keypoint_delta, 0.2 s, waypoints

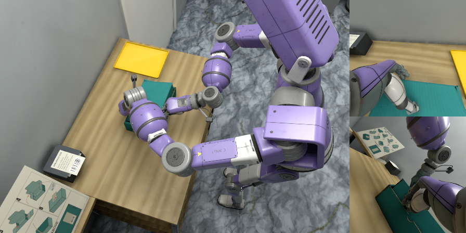R -53 1043 568, -48 86 14, -87 -46 -18, 0, tips 14 52 120, 23 49 125, 5 38 119, -10 44 55. L -184 1046 617, 35 83 44, 90 -43 10, 75, tips 16 -1 124, 24 -92 125, 6 -91 125, -10 -40 66. Base. Camera 1994, -1 88 47, 100 2 0

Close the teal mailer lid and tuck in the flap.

R500498503502502500502502500t502505497i499494498m499505504r500499501 L504504503481516492506497496t493492501i500499499m500500500r500500500 B499500500
